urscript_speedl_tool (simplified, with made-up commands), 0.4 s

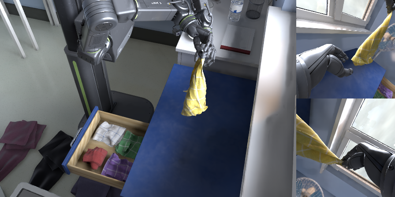R 165 678 744, -9 34 -93, 99 9 -7, 0, tips 11 39 104, 19 43 106, 2 38 106, -10 38 102, -24 39 92. L 198 853 908, -52 56 -65, -78 0 62, 29, tips 13 -18 104, 18 -60 105, 3 -61 105, -10 -60 102, -23 -62 92. Base. Camera 1217, -2 77 64, 100 3 0

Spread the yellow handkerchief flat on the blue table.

right: speedl(in_tool([-0.002, 0.007, 0.004, 0.18, -0.24, -0.51]), a=5)
right: rq_move(255)
right: set_thumb([0.001, -0.001, 0.002])
right: set_index([0.000, 0.000, 0.000])
right: set_middle([0.000, 0.000, 0.000])
right: set_ring([0.000, 0.000, 0.000])
right: set_little([0.000, 0.000, 0.000])
left: speedl(in_tool([0.000, 0.000, 0.000, 0.00, 0.00, 0.00]), a=5)
left: rq_move(163)
left: set_thumb([0.000, 0.000, 0.000])
left: set_index([0.000, 0.000, 0.000])
left: set_middle([0.000, 0.000, 0.000])
left: set_ring([0.000, 0.000, 0.000])
left: set_little([0.000, 0.000, 0.000])
set_base([0.000, 0.000, 0.000])
